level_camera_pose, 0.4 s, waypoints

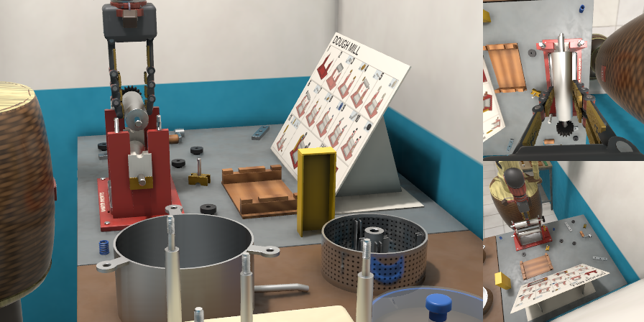R -200 331 1403, 0 100 1, -98 0 -20, 39. Camera 523, 0 30 95, 100 1 0
R450583601500600501402500480039

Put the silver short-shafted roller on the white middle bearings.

R450589601500600501402500481030
